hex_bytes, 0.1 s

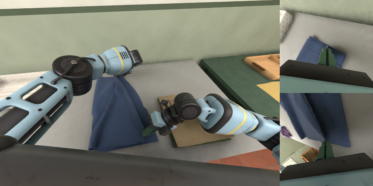R 26 429 111, -62 75 -23, 77 64 4, 2. L -165 433 507, -66 71 23, 73 55 41, 4. Base. Head 5 52. Camera 478, 0 79 62, 100 0 0

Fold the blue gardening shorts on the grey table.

80783580C80F8057FFFFF7F481380B8227FC807FFF800800800800800
